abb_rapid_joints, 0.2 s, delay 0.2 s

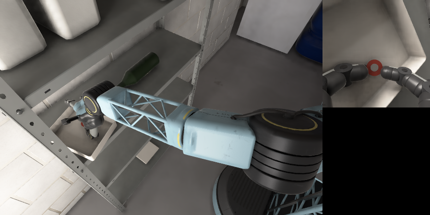R joints -62 75 -62 68 75 39 16, 905 513 26, 52 14 -84, 82 -37 45, 19, tips 0 -25 158, 30 104 172, 0 17 161, -30 104 172. Torso joints 662. Camera 400 650 701, 36 -47 -81, -79 -61 0
MoveAbsJ [-62.3,74.9,-61.6,67.9,75.1,39.0,15.5], vmax, fine, tool0;
g_MoveTo 18.7;
Set_thumb [0.0,-24.9,158.1];
Set_index [30.3,103.8,171.9];
Set_middle [0.0,17.1,160.6];
Set_ring [-30.3,103.8,171.8];
Set_torso [661.9];

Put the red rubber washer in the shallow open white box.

MoveAbsJ [-62.4,75.0,-61.6,68.0,75.1,38.7,15.5], vmax, fine, tool0;
g_MoveTo 23.7;
Set_thumb [0.0,-28.0,157.9];
Set_index [30.3,106.4,170.3];
Set_middle [0.0,19.2,160.7];
Set_ring [-30.3,106.2,170.5];
